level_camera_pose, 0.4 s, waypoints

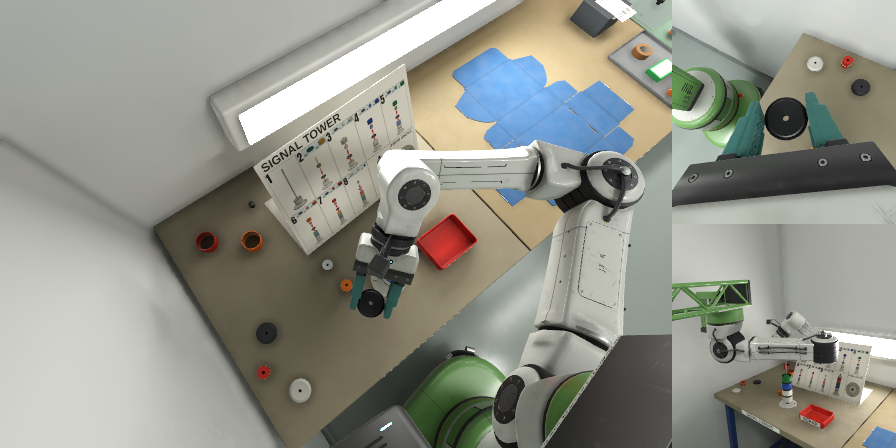R 76 597 63, -17 72 -68, -97 0 25, 49. Base. Camera 860, 2 94 33, 100 -2 0
R519649266483572432403500525049 B500500500

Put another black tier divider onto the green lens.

R532639282462571441416500554044
